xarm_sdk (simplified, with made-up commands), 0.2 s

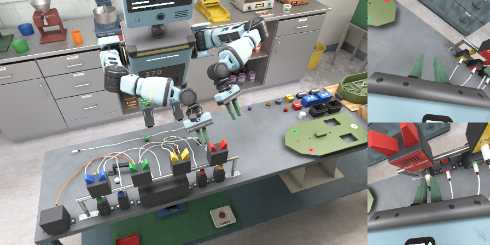R 675 44 168, 62 15 -77, -1 -98 -20, 9. L 587 220 203, 57 25 -78, 41 -91 1, 24. Base. Camera 1312 -228 952, -70 20 -69, 30 95 -3
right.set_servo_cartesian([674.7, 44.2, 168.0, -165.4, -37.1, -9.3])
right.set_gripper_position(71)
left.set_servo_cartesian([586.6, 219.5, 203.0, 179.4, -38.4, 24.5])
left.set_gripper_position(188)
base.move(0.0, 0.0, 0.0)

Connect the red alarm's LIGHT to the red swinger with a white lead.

right.set_servo_cartesian([674.3, 44.1, 168.2, -165.4, -37.1, -9.3])
right.set_gripper_position(0)
left.set_servo_cartesian([586.7, 219.3, 202.7, 179.4, -38.4, 25.0])
base.move(0.1, 0.0, 0.0)
